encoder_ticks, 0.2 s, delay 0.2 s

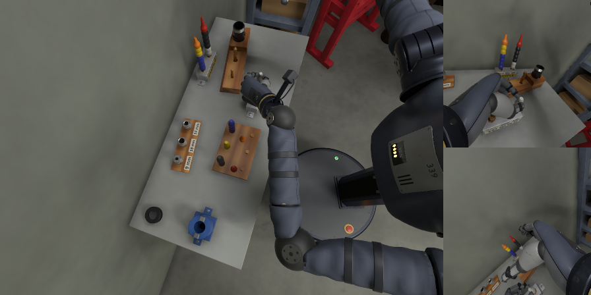R joints -29 68 80 143 68 -90 118, 387 -415 342, 81 37 -46, 37 -92 -10, 96, tips 15 -12 123, 21 106 124, 4 106 125, -13 107 122, -28 104 102. L joints 65 -5 -82 90 37 -42 95, 404 -327 102, -32 -72 -61, -90 43 -3, 1, tips 15 -36 124, 16 -60 125, 6 -44 64, -10 -42 57, -22 -41 52. Torso joints 659. Camera 491 89 763, 7 -27 -96, -100 4 -8
1719,2827,2962,3679,2823,1023,3392,96,15,-12,123,21,106,124,4,106,125,-13,107,122,-28,104,102,2792,1987,1110,3074,2473,1565,3130,1,15,-36,124,16,-60,125,6,-44,64,-10,-42,57,-22,-41,52,659

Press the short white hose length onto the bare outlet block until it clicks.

1718,2825,2961,3679,2821,1024,3391,96,15,-12,123,21,106,124,4,106,125,-13,107,122,-28,104,102,2805,1992,1067,3062,2457,1604,3168,0,16,-43,122,17,-54,123,6,-44,64,-10,-43,56,-21,-42,51,660
